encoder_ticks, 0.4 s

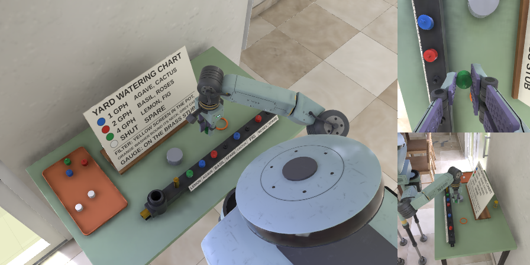R joints 92 106 -65 123 -63 101 -50, 545 -155 128, 0 1 -100, 100 -4 0, 20. Torso joints 608. Base. Camera 71 308 1160, 40 -35 -85, -66 -75 0
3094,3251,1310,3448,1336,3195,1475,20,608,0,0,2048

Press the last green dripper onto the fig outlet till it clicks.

3243,3238,1275,3423,1300,3193,1262,0,609,0,0,2048
